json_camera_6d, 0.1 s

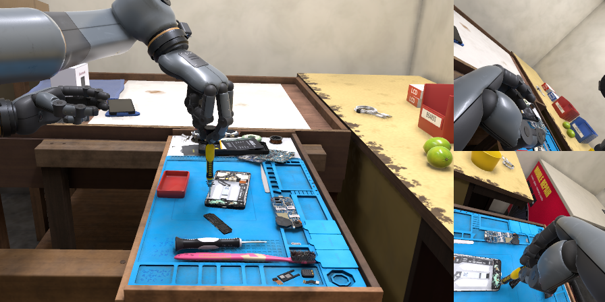R -27 -31 686, 3 94 34, 83 17 -53, 4, tips 17 35 123, 24 55 124, 6 56 124, -14 43 56. L -236 -82 762, 99 11 -2, -6 40 -91, 42, tips 17 -17 124, 26 -76 124, 6 -75 124, -13 -41 66. Camera 353, 3 -93 -36
{"right": {"position": [-0.027, -0.031, 0.686], "rotation": [0.554, -0.302, 0.776, 0.832, 0.165, -0.530], "gripper": 0.004, "thumb": [0.017, 0.035, 0.123], "index": [0.024, 0.055, 0.124], "middle": [0.006, 0.056, 0.124], "ring": [-0.014, 0.043, 0.056]}, "left": {"position": [-0.236, -0.082, 0.762], "rotation": [0.089, -0.909, -0.408, -0.060, 0.404, -0.913], "gripper": 0.042, "thumb": [0.017, -0.017, 0.124], "index": [0.026, -0.076, 0.124], "middle": [0.006, -0.075, 0.124], "ring": [-0.013, -0.041, 0.066]}}

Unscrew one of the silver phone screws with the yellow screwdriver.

{"right": {"position": [-0.027, -0.031, 0.687], "rotation": [0.553, -0.300, 0.777, 0.833, 0.165, -0.529], "gripper": 0.000, "thumb": [0.017, 0.046, 0.120], "index": [0.024, 0.050, 0.123], "middle": [0.006, 0.050, 0.122], "ring": [-0.013, 0.043, 0.056]}, "left": {"position": [-0.236, -0.082, 0.763], "rotation": [0.089, -0.909, -0.408, -0.060, 0.404, -0.913], "gripper": 0.042, "thumb": [0.017, -0.017, 0.123], "index": [0.027, -0.076, 0.124], "middle": [0.006, -0.076, 0.124], "ring": [-0.013, -0.041, 0.066]}}
